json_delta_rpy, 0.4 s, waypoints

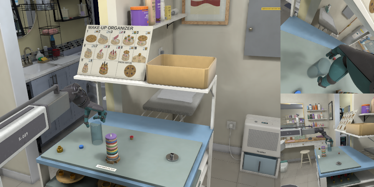R 772 109 134, 0 -1 -100, 92 -39 0, 74, tips 15 3 122, 24 92 122, 7 92 123, -8 31 78, -18 32 70. Base. Camera -277 -718 775, 83 44 -35, 46 -89 -4

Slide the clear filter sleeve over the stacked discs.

{"arm": {"position": {"x": -0.4, "y": 0.8, "z": -15.9}, "thumb": {"thumb_x": 0.1, "thumb_y": 0.0, "thumb_z": -0.1}, "index": {"index_x": 0.1, "index_y": 0.3, "index_z": 0.5}, "middle": {"middle_x": 0.0, "middle_y": 0.4, "middle_z": -0.1}, "ring": {"ring_x": -0.8, "ring_y": 0.3, "ring_z": -0.4}, "little": {"little_x": 0.2, "little_y": 0.4, "little_z": 0.8}}}
